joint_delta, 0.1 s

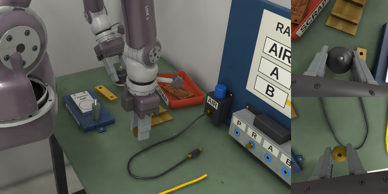R joints -23 23 60 86 2 11 -160, 347 -63 872, 0 1 -100, 2 -100 -1, 30. L joints 31 64 21 84 62 43 15, 432 258 839, 17 -61 -78, -96 -26 0, 47. Torso joints 799. Base. Camera 44 -676 1424, 38 74 -55, 90 -44 3

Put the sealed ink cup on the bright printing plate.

R500500500500500500500470 L501434557577536475407490 B500500500
